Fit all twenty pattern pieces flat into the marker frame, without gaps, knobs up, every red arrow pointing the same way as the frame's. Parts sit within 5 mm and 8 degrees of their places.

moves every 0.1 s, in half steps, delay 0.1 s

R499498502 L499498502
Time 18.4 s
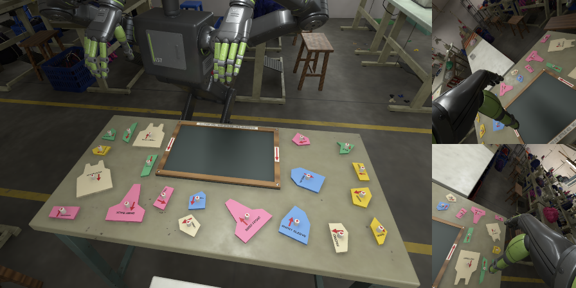C544 R433574408500600501461501408096t515488623i521606624m504606625r487607622l472604602e375546463 L508574397500600500539500592096t515512623i521394624m504394625r487393622l472396602e576557457

Lm500502500
Li498500500m500519499r500511501l500502501
Li496500500m500544485r500542494l502524507
Li495500500m501555462r502563467l506554496
Lm502541456r503551448l507561468
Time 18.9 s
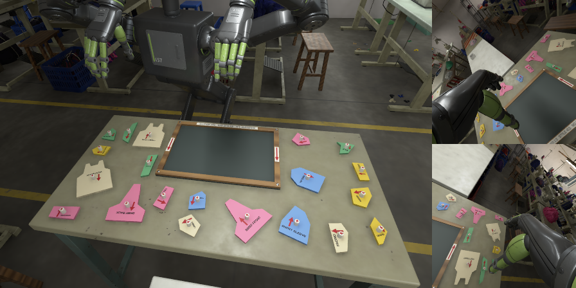C544 R433574408500600501461501408096t515488623i521606624m504606625r487607622l472604602e375546463 L508574397500600500539500592086t515512623i518395624m504427618r487422620l473410608e576557457

Li498500500m502518469l505539455
Lm501504487l501511465
Lm500501494l500499483
Lm500500495r500500495
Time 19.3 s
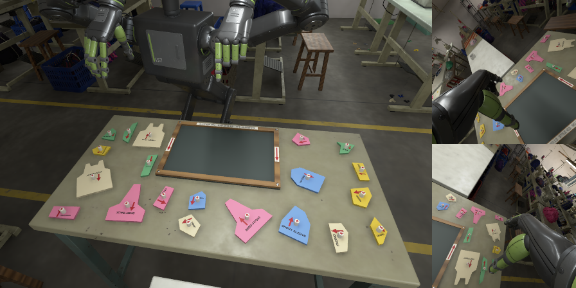C544 R433574408500600501461501408096t515488623i521606624m504606625r487607622l472604602e375546463 L508574397500600500539500592072t515512623i516395624m506456579r490460571l478461564e576557457

Rm500498500
Ri498500500m500481499r500489501l500498501
Ri496500500m500456485r500458494l502476507
Ri495500500m502445462r502437467l506446496
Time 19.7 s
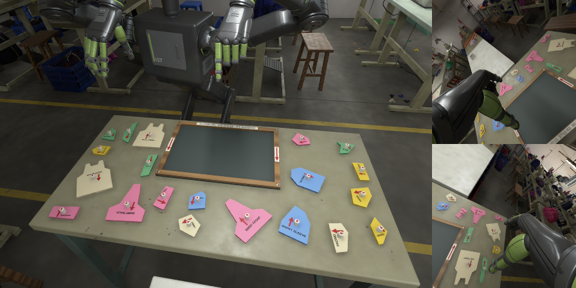C544 R433574408500600501461501408096t515488623i520606624m504594625r487600622l472602603e375546463 L508574397500600500539500592072t515512623i516395624m506456574r490460566l478461560e576557457

Rm502459456r503449447l507439468
Ri498500500m502482469r502476456l505461455
Rl501489465
Rm500499493r500500496l500501483
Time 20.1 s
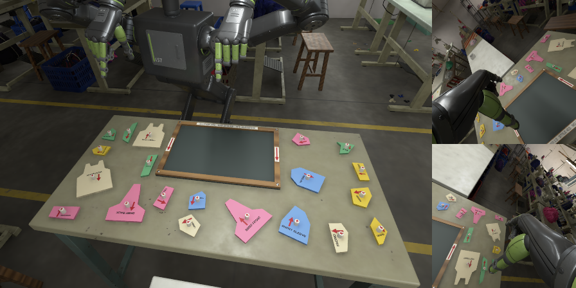C544 R433574408500600501461501408071t515488623i516604624m506544580r490539572l479538570e375546463 L508574397500600500539500592072t515512623i516395624m506456574r490460566l478461560e576557457

Rr500500498
Rr500501496l501500497 B500502499
B499508498
Rr500500498 B497517495
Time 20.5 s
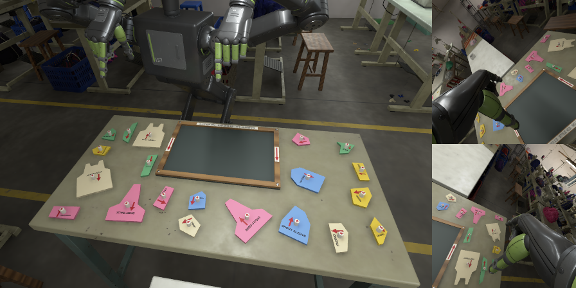C544 R433574408500600501461501408072t515488623i516605624m506544575r490540568l479539560e375546463 L508574397500600500539500592072t515512623i516395624m506456574r490460566l478461560e576557457

Rr500500499 B496525493
B495532491
B495539489
B494545487
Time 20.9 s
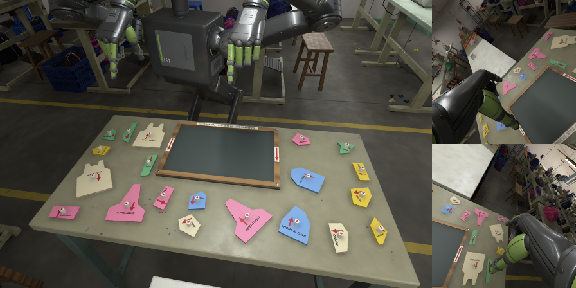C544 R443574406500600501459501409072t515488623i516605624m506544575r490540566l479539560e384546462 L517574393500600500541500591072t515512623i516395624m506456574r490460566l478461560e585558452

B493551486
B492555484
B492557483
B492558483
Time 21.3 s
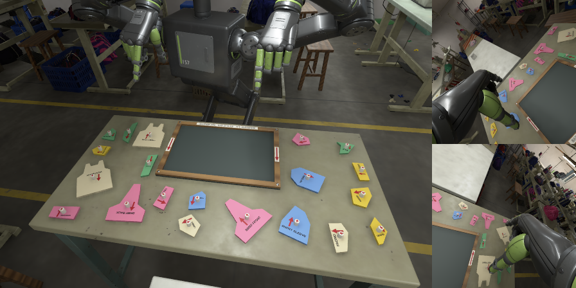C544 R460574401500600501455501411072t515488623i516605624m506544575r490540566l479539560e403546459 L534574384500600500545500589072t515512623i516395624m506456574r490460566l478461560e603558441

B492559483
B492559484
B493557484
B493553485
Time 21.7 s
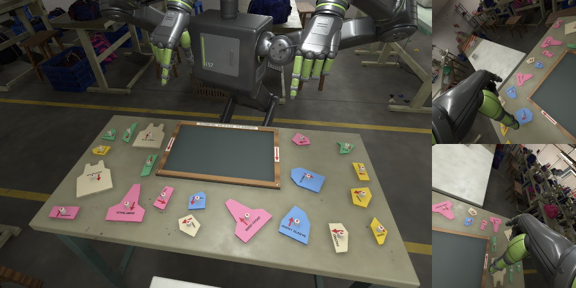C544 R480574394500600501451501413072t515488623i516605624m506544575r490540566l479539560e425546455 L553574374500600500550500587072t515512623i516395624m506456574r490460566l478461560e624558426

B493549486
B494544488
B495537489
B495530491
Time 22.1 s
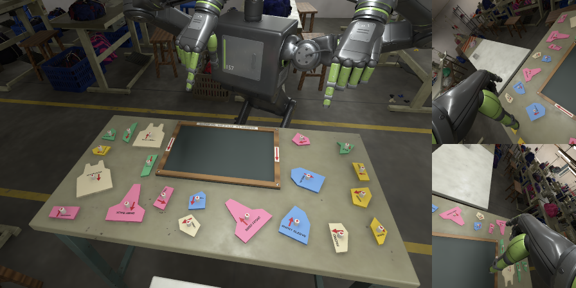C544 R495574387500600501447501415072t515488623i516605624m506543575r490540566l479539560e444546451 L567574364500600500553500585072t515512623i516395624m506456574r490460566l478461560e641557413

B496523493
B498515496
B499507498
hold
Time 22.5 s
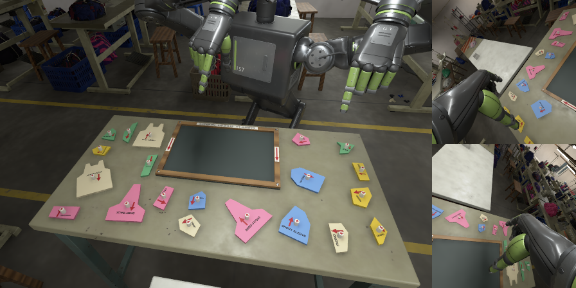C544 R502574384500600501446501416072t515488623i516605624m506544575r490540566l479539560e453546449 L573574360500600500555500584072t515512623i516395624m506456574r490460566l478461560e649557407

hold
hold
hold
R493498506t500503501i500497501
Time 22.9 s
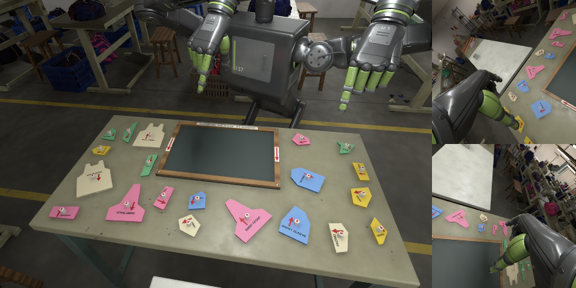C544 R501574385500600501446501416072t515488623i516605624m506543575r490540566l479539560e453546448 L572574360500600500555500584072t515512623i516395624m506456574r490460566l478461560e650557407

R477498516t500512501i500489501e481490523
R455498528i500489501e468480545
R441498535498500500500t500513500i500487500e460476562 L495496505
R436498541498498500500t500511500i500487500e453490561
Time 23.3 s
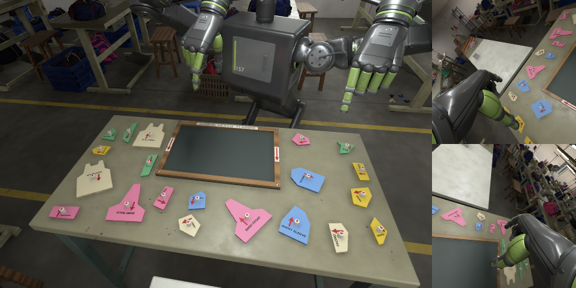C544 R494574388500600501445501416055t515499624i516594625m506544575r490540566l479539560e449544453 L573574360500600500555500584072t515512623i516395624m506456574r490460566l478461560e650557407

R434498541t500513500i500487500
R433498539t500514500i500487500
R433498539t500512500i500488500
R434500541t500510500i500488500
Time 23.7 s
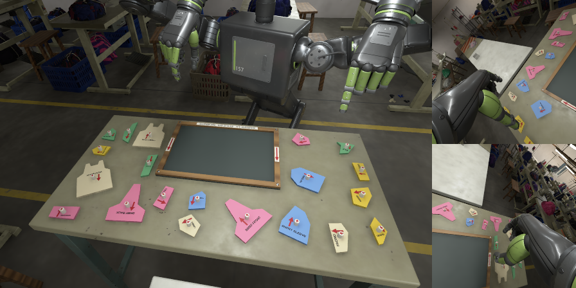C544 R480574396500600500446500416031t515514624i516578625m506543575r490540566l479539560e438545466 L573574360500600500555500584072t515512623i516395624m506456574r490460566l478461560e650558407

R434500541498498500500t500509500i500496500
R432498542t500507500i499496500
R434498541t500503500i499497500
R434498541t500499500i500499500
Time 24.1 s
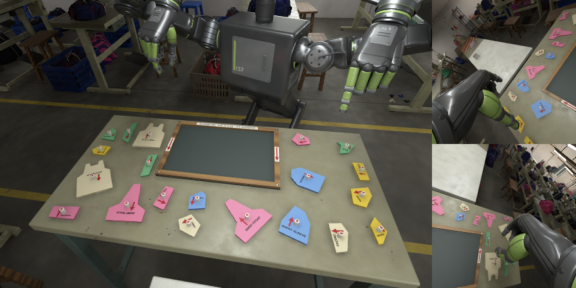C544 R466574405500600499447499415017t515525624i515570625m506543575r490540566l479539560e429550478 L573574360500600500555500584072t515512623i516395624m506456574r490460566l478461560e650558406

R433502539500500502500t500505499i500494499m500500498r500500498l500500499
R432512540t500500499i500499500m501500500r500501500l500500499
R433540539t500504499i500496499m500500499r500500499
R432624540498498500500t500498500i500501500m500500501r500500501l500500501
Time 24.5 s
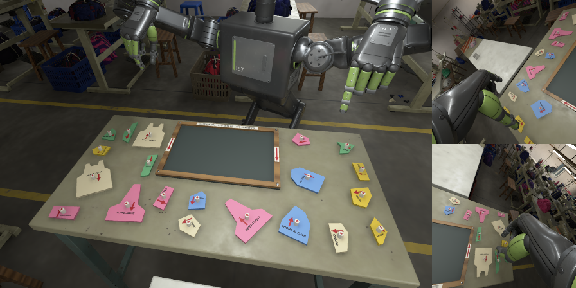C544 R451576413499600499447498415013t515526624i515567625m506543574r490540566l479539559e422556490 L573574360500600500555500584072t515512623i516395624m506456574r490460566l478461560e650558406

R431712538t500503500i500497499m500501500r500500499l501500500
R438766534500500502500t500505499i500495499m500500497r500500497l501500498
R453764528e493606572
R476694520t500504499m500500497r500500497l501500497e499566546
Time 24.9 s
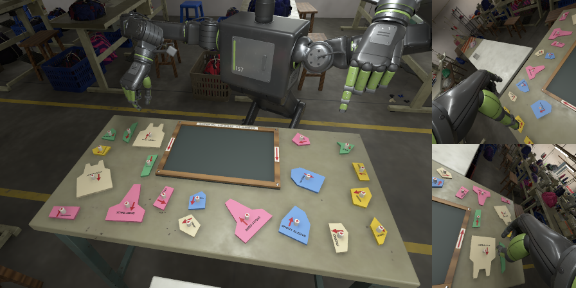C544 R437623420499600499448498415008t515530623i515563624m506544572r490540564l479539558e415579509 L572574361500600500555500584072t515512623i516395624m506456574r490460566l478461560e650558406

R491604513498498500500t500496501i500505501m500500502r500500502l500500502
R497540503r500500502l500500502
R498512500
Rt500498501m500500502r500500502l500500501
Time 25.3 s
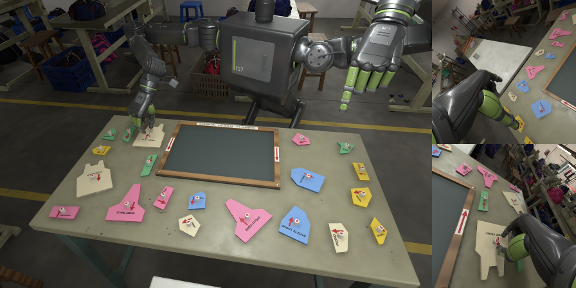C544 R435643422499600498448497414012t515528624i516566625m506543573r490540565l479539559e416589515 L573574360500600500555500584072t515512623i516395624m506456574r490460566l478461560e650558406

Rr500500501
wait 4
R498496500
hold
hold
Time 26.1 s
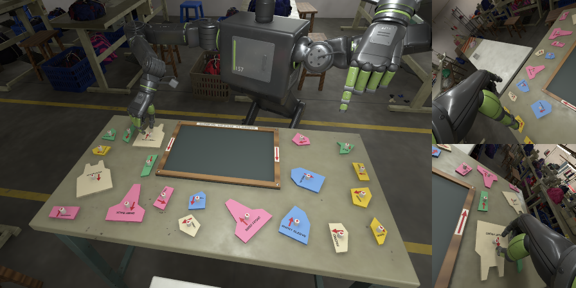C544 R435643422499600498448497414014t515526625i516567625m507543574r490540566l479539559e416589515 L573574360500600500555500584072t515512623i516395624m506456574r490460566l478461560e650558406

hold
R505508495t500506500i500497501
R508516492
R507520494i500496500
R503518497t500505500i500493500
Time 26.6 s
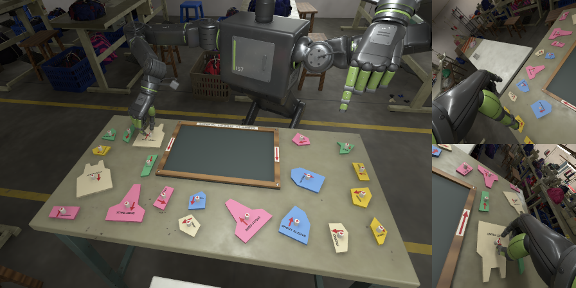C544 R436645421499600497448497414009t515530625i516566626m507543574r490540566l479539559e415590513 L573574360500600500555500584072t515512623i516395624m506456574r490460566l478461560e650558406

R502510500t500505500
Rt500502500i500494500
Rt500498500i501493500
Rt500503499i501495499
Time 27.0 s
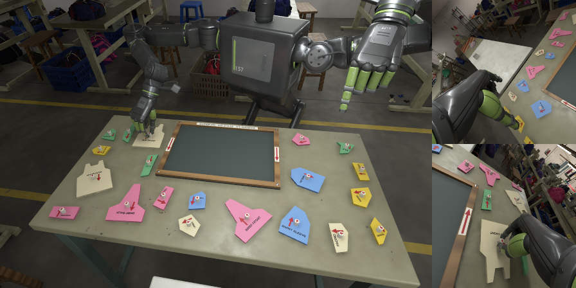C544 R436648421499600498448497414002t515535625i515560626m507543574r490540566l479539559e415591512 L573574360500600500555500584072t515512623i516395624m506456574r490460566l478461560e650558406

Rt501509497i502492497m500500497r500501498l500500498
Rt501511497i501494497r500500497l501500497
R498500500t501511497i501493497m500500497r500500497
Rm500500497r500500497l501501497
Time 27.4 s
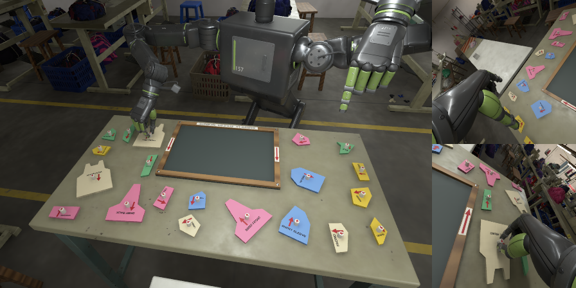C544 R436648421499600498448497414000t515535624i516558626m507543572r490540564l479539557e415591513 L573574360500600500555500584072t515512623i516395624m506456574r490460566l478461560e650558406

R500496500t501508498i501491497m500500497r500500497
R502480500m500500497r500500497l500500498
R506462499500504500500m500500497r500500497l500500498
R520450499500520500500
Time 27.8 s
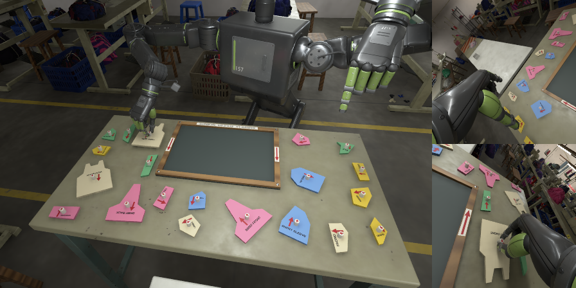C544 R437645421499600498448497415000t515535624i516558626m507544568r490540560l479540554e415590513 L572574360500600500555500584072t515512623i516395624m506456574r490460566l478461560e650558406

R540446496500538500500i501492498m500500497r500501498
R562462491500554498500l500501499e498482391
R575484488500566498500e509486352 Le500500498
R583496488500574500500m500501499r499501499l500501499e528478330
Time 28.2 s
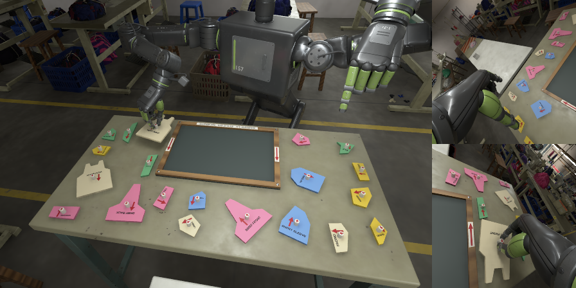C544 R447636420499600498424498435000t515535624i516558626m507544565r490541558l479540553e415587500 L573574361500600500555500584072t515512623i516395624m506456574r490460566l478461560e650557406

R584498490502576500500e549464331
R582496490502574500500e569452345
R582496490500574500500e578448365
R582498492500574500500e585446386
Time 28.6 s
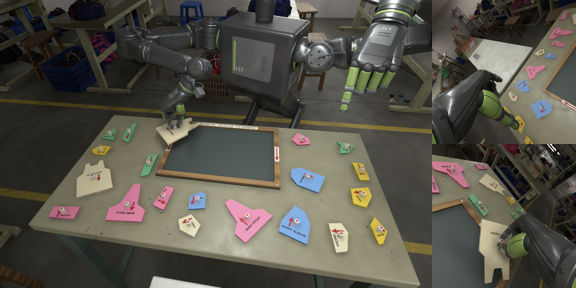C544 R464636418498600499401498485001t515536624i516558626m507545565r490541557l478541552e424580465 L573574360500600500555500584072t515512623i516395624m506456574r490460566l478461560e650558406

R582498492502574500500e588446406
R581498492501574498500e590448424
R581498492500574498500e592448438
R581498492500576498500e584466448
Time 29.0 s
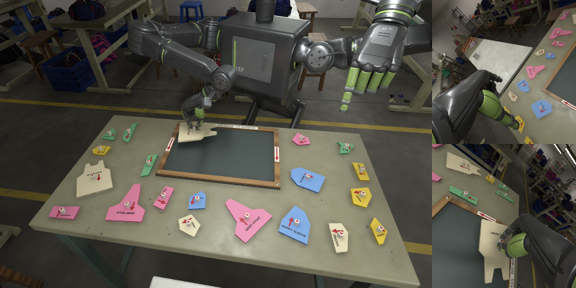C544 R482636416497600501408497539001t515536624i516558626m507545565r490541557l478541552e443569444 L573574360500600500555500584072t515512623i516395624m506456574r490460566l478461560e650558406

R580498490500576498500e569492456
R578500491500574498500e549524463
R579500493501574498500e531560466
R579500493501576498500e519582470
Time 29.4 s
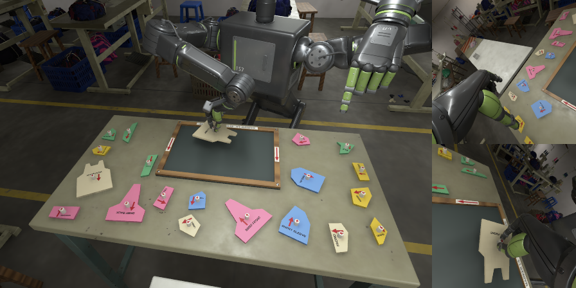C544 R499636414498600502443497582001t515536624i516558626m507545565r490541557l478541552e458566435 L573574360500600500555500584072t515512623i516395624m506456574r490460566l478461560e650557406

R579500493500576498500e518566479
R579500493500574498500
R581498492500574498500
R581498492498574499500e516524490
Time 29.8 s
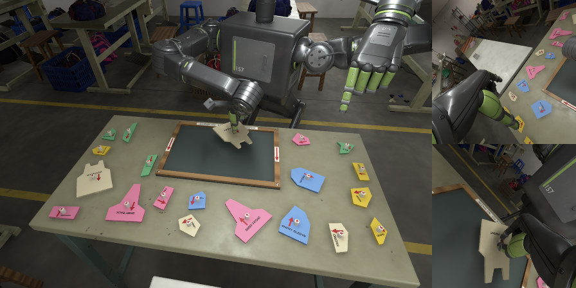C544 R517636412499600503496497600001t515536624i516558626m507545565r490541557l478541552e463579430 L573574360500600500555500584072t515512623i516395624m506456574r490460566l478461560e650557407

R577500493498572499500e507530494
R566508494500564498500e503524497
R554518495500552498500e503522497
R534526498498532499500e500532498
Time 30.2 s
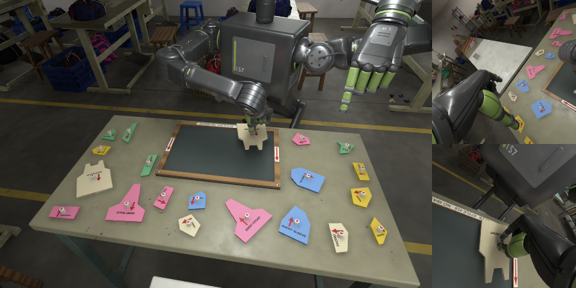C544 R533638411500600503544497590001t515536624i516558626m507545565r490541557l478541552e465584428 L573574360500600500555500584072t515512623i516395624m506456574r490460566l478461560e650557407

R518526500498516499500e500536500
R506518500500508498500e500526500
Re502514500
R498500500498500499500
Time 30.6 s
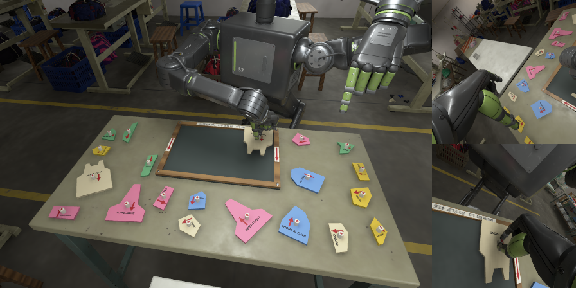C544 R537643410501600503555497584001t515536624i516558626m507545565r490541557l478541552e465591428 L573574360500600500555500584072t515512623i516395624m506456574r490460566l478461560e650557407

hold
R499500502
hold
hold
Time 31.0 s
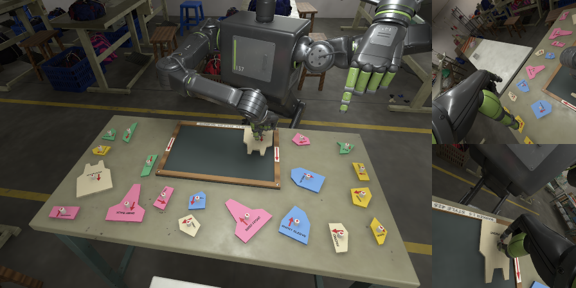C544 R537643410501600502555498584001t515536624i516558626m507545565r490541557l478541552e464591429 L573574360500600500555500584072t515512623i516395624m506456574r490460566l478461560e650557406

hold
hold
R499496504
hold
hold
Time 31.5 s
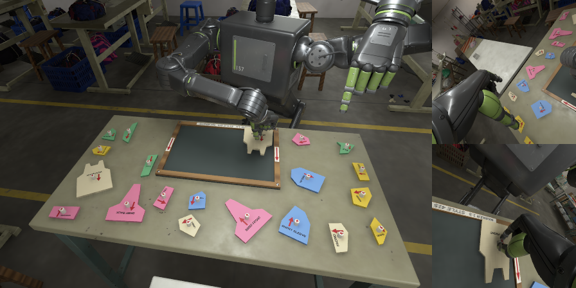C544 R537642410501600502555498584001t515536624i516558626m507545565r490541557l478541552e464591429 L573574360500600500555500584072t515512623i516395624m506456574r490460566l478461560e650557406

R499498502
hold
hold
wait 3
R504496501504494499500
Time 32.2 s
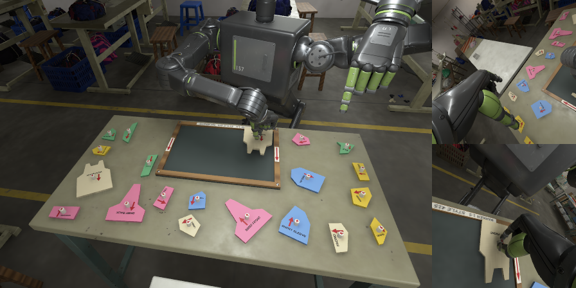C544 R537642411501600502555498584001t515536624i516558626m507545565r490541557l478541552e464591429 L573574360500600500555500584072t515512623i516395624m506456574r490460566l478461560e650557406

R508496500507490496500
R506500500
R500504502502498500500
R497506503
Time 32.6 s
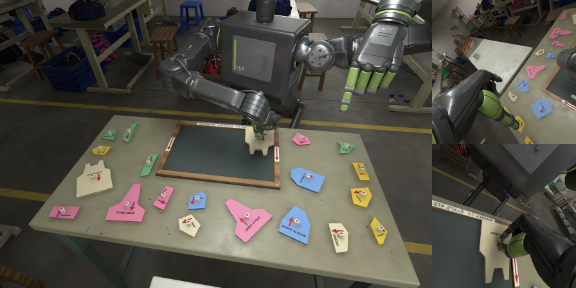C544 R538643410503600505551494586001t515536624i516558626m507545565r490541557l478541552e467592428 L573574360500600500555500584072t515512623i516395624m506456574r490460566l478461560e650557406

R499510502
R500510502
R503508503t500508498i501491497r500501500
R501504506
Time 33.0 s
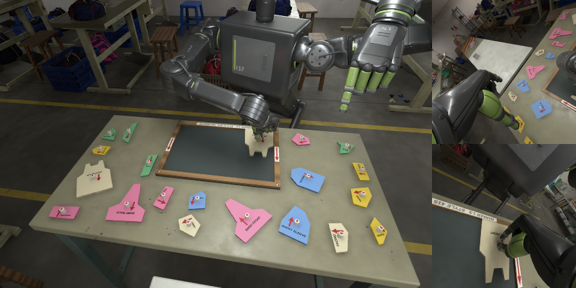C544 R538645410503600506551494586001t515536624i516558626m507545565r490541557l478541552e467594428 L573574360500600500555500584072t515512623i516395624m506456574r490460566l478461560e650557406

R501502506
hold
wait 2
L500498502
L502502501500502498500
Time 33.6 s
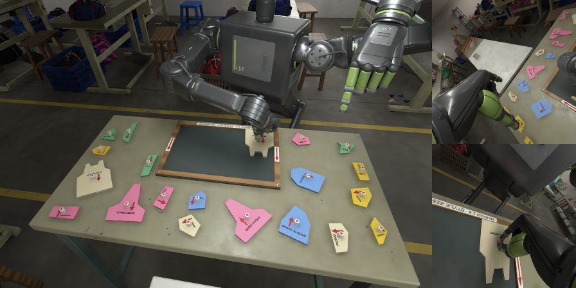C544 R538646411503600506551494586001t515535625i516557626m507545565r490542558l478541552e467594428 L573574360500600500555500584072t515512623i516395624m506456574r490460566l478461560e650557406

L509506502500506494500e502508501
L515512501504510491500e503506503
L521518501505516488500e505510503
L525524500505520486500e507512502
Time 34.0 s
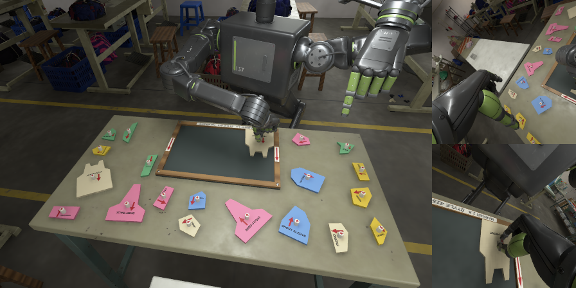C544 R538646411503600506551494586001t515535625i516557626m507545565r490542558l478541552e467594428 L575576360505600502559495580072t515512623i516395624m506456574r490460566l478461560e650558407

L531530501506526482500e509516502
L535534502508530482500e509518502
L538538503510536481500e509520502
L540542504512540481500e509520502
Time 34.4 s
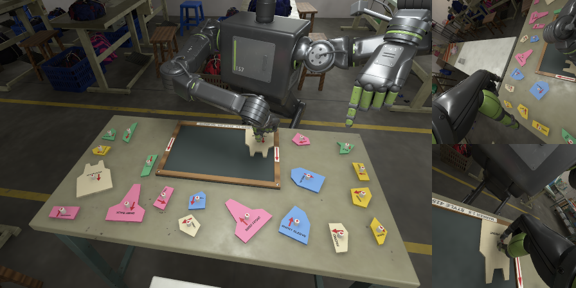C544 R539646411503600506551494586001t515535625i516557626m507545565r490542558l478541552e467594428 L583584360518598505573483566072t515512623i516394624m506456574r490460566l478461560e652561407

L541544506514546482500e511522503
L541546508515552486500e508524500
L539548509514554490500e508526500
L537550509515558492500e508526500
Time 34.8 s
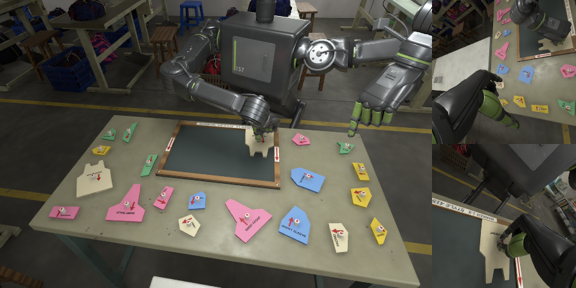C544 R539646411503600506551494586001t515535625i516557626m507545565r490542558l478541552e467594428 L593594361532595506589468533072t515512623i515394624m506456574r490460566l478461560e654566408

L533550510516562496500e505524497
L528548512515562501500e505526497
L526546512514562505500e503524495
L522544513515562509500e503524495
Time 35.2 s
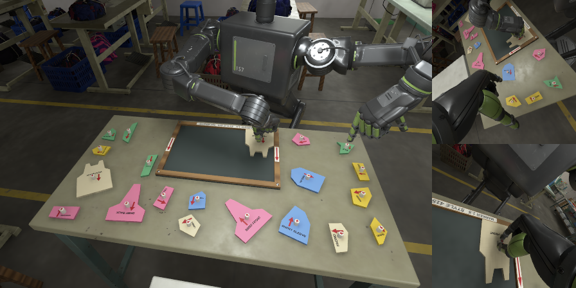C544 R539646411503600506551494586001t515535625i516557626m507545565r490542558l478541552e467594428 L600606363535594501593466486072t515512623i515394624m506456574r490460566l478461560e655571407

L516544515514562513500e503522497
L512542514513558517500e500522494
L510536514513554519500e500520494
L505532513511550520500e501518496
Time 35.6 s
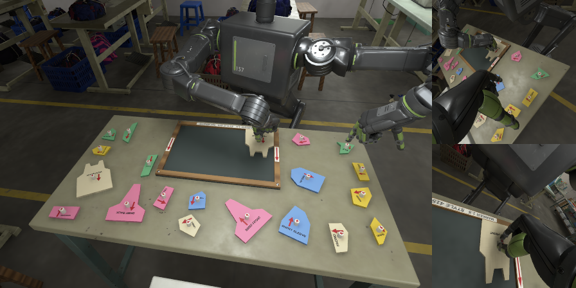C544 R539646411503600506551494586001t515535625i516557626m507545565r490542558l478541552e467594428 L603616366523597498580479444072t515512623i515394624m506456574r490460566l478461560e656576406

L503530514509546520500e498516492
L501526512507540519500e499514494
L500520510506534517500e499512494
L499516511506526515500e499510496
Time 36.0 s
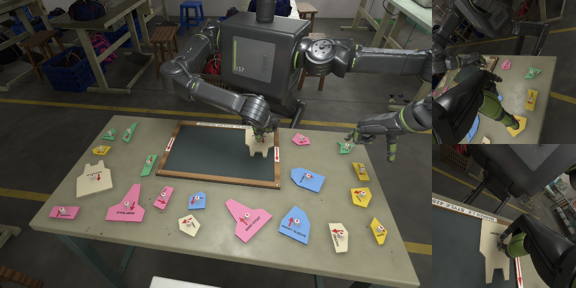C544 R539646411503600506551494586001t515535625i516557626m507545565r490542558l478541552e467594428 L604622368508600499559495419072t515512623i515394624m506456574r490460566l478461560e656580405

L498512509505520513500e499508496
L500508506502514510500
L499502504501508506500
hold
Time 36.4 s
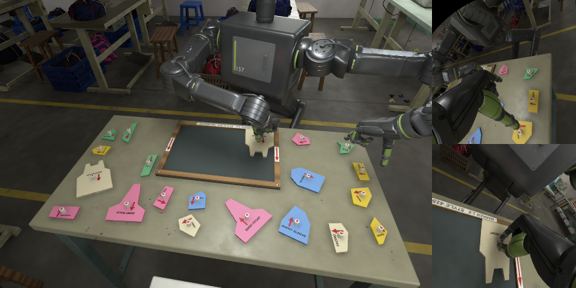C544 R539646411503600506551494586001t515535625i516557626m507545565r490542558l478541552e467594428 L603625370499600502547502412072t515512623i515394624m506456574r490460566l478461560e655581404

L499498502
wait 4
L499496504
hold
L499496502
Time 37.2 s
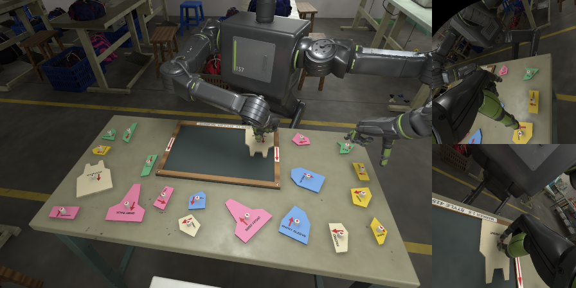C544 R539646411503600506551494586001t515535625i516557626m507545565r490542558l478541552e467594428 L603625370499600502547503412072t515512623i515394624m506456574r490460566l478461560e655581404

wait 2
R499498502498500500500t501507498i501493498 L499498504500502500500t500496501i500504501
Rt500503499i500498499 L501498506500506500500t500488501i500511501
Rt500499500i500501500 L504498509500508500500t500488501i500512501
R499496502t500497500i500503500 L504498509500510500500t500487500i500514500
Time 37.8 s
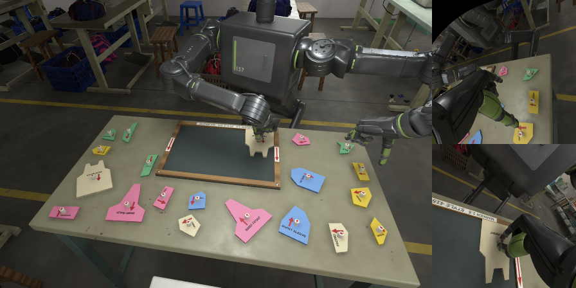C544 R538646411502600505551495586001t515535625i516558626m507545565r490542558l478541552e467594428 L603625370499600502545503411064t515507624i516400625m506456574r490460566l478461560e655581404

R499482502498498500500t500495500i499504500 L504498509500512500500t500488500i500513500
R494466501498494500500t500490499i499510499m500499503r500500502l500499502 L504498509500514500500t500487500i500513500
R480466501500482500500t500493500i499508500m500499505r500500504 L506496509500514498500t500486500i500513500
R460476497500464500500t500496500i500505500m500500504r500499504l501499505 L506496509500512498500t500488500i500512500
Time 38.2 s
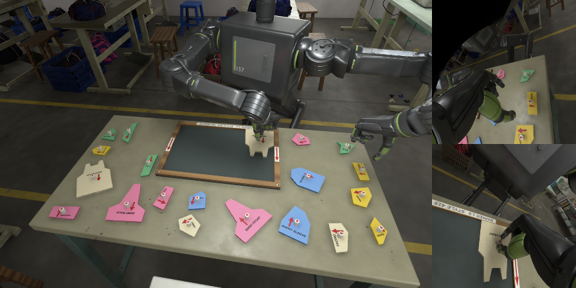C544 R538642411502600504549495587009t515530625i515563626m507544565r490542558l478541552e467592428 L605625372499600503537503407039t515491624i516417625m506456574r490460566l478461560e655581405

R443486494500446502500m499501504r500500504l501499504 L506498507500512500500t500490500i500512500
R430494491500434502500t500501500m499501503r500500502l500500503 L505498505500514500500t500492500i500504500
R425498488500428502500r500500502l500500502 L505498505500514500500t500497500i500504500
R424498484500426500500m500500502r500500502l500500502 L505498505500512500500t500497500i499502500
